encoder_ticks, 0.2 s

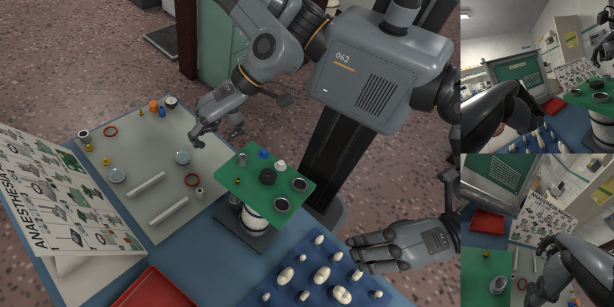R joints 111 78 -93 134 79 -90 112, 514 -164 245, -1 1 -100, 82 -57 -1, 36, tips 17 11 114, 27 82 115, 6 44 75, -13 40 66. L joints 11 43 7 135 66 -68 22, 529 177 235, 23 -53 -82, -84 32 -44, 0, tips 16 -38 123, 24 -49 124, 6 -50 124, -13 -51 121. Torso joints 610. Base. Camera 849 101 723, -53 -35 -77, -62 78 7
3311,2937,996,3571,2945,1019,3318,36,17,11,114,27,82,115,6,44,75,-13,40,66,2179,2533,2130,3588,2799,1277,2302,0,16,-38,123,24,-49,124,6,-50,124,-13,-51,121,610,0,0,2048

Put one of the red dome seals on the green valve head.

3267,3012,970,3589,2888,1034,3300,32,17,14,114,27,77,113,6,44,73,-13,40,65,2178,2533,2131,3588,2799,1277,2303,0,16,-41,122,24,-52,124,6,-50,123,-13,-52,121,610,0,0,2048
